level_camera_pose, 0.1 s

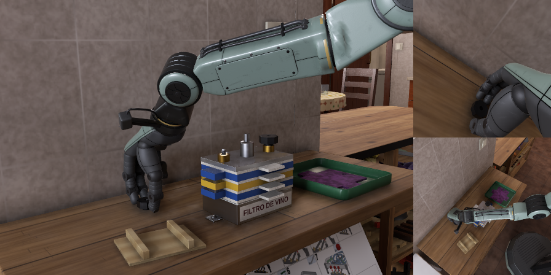R -123 265 762, 0 100 0, -54 0 84, 41, tips 19 26 148, 31 86 150, 8 86 149, -14 48 80. Camera 286, -1 19 98, 100 3 0
R469566441500600500446500584041t500500500i500500500m500500500r500500500

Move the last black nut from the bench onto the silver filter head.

hold
